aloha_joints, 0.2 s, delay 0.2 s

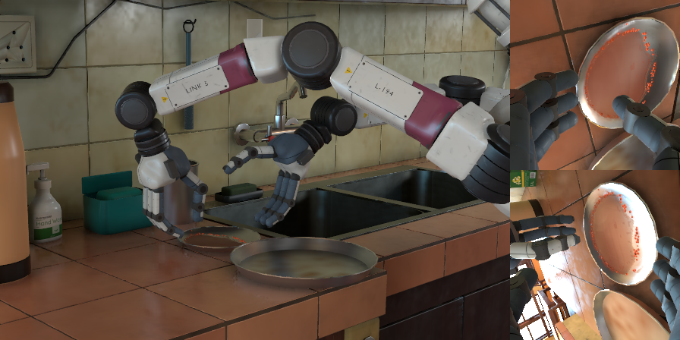R joints 123 -9 84 71 95 32 7, 624 328 256, 21 78 -59, -16 -57 -80, 112, tips 0 -66 145, 23 64 146, 0 64 146, -23 64 146. L joints 148 17 -32 56 32 -87 33, 660 459 217, -10 -36 -93, -24 -90 37, 33, tips 0 26 144, 23 -24 146, 0 -24 146, -23 -24 146. Torso joints 84. Camera -530 1410 590, 71 -68 -18, -69 -73 1
[2.576, 0.299, -0.564, 0.981, 0.559, -1.511, 0.578, 0.26, 0.000, 0.026, 0.144, 0.023, -0.024, 0.146, 0.000, -0.024, 0.146, -0.023, -0.024, 0.146, 2.143, -0.156, 1.463, 1.234, 1.659, 0.565, 0.126, 0.89, 0.000, -0.066, 0.145, 0.023, 0.064, 0.146, 0.000, 0.064, 0.146, -0.023, 0.064, 0.146, 0.084]

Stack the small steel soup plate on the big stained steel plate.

[2.570, 0.300, -0.561, 0.982, 0.560, -1.505, 0.576, 0.26, 0.000, 0.026, 0.144, 0.023, -0.025, 0.146, 0.000, -0.025, 0.146, -0.023, -0.025, 0.146, 2.138, -0.159, 1.459, 1.233, 1.655, 0.560, 0.128, 0.89, 0.000, -0.066, 0.145, 0.023, 0.065, 0.147, 0.000, 0.065, 0.147, -0.023, 0.065, 0.147, 0.084]
